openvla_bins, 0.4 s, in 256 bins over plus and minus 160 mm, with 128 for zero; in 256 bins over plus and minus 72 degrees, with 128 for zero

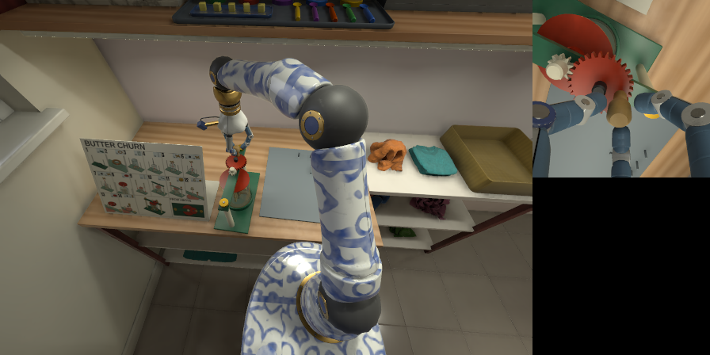R -104 -104 692, -1 60 80, 21 -78 59, 30, tips 0 -24 146, 19 11 145, -20 11 145. Base. Camera 737, 0 -58 -81

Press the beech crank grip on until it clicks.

128 127 127 128 128 128 64 128 127 128 129 128 128 128 128 128 128 128 128
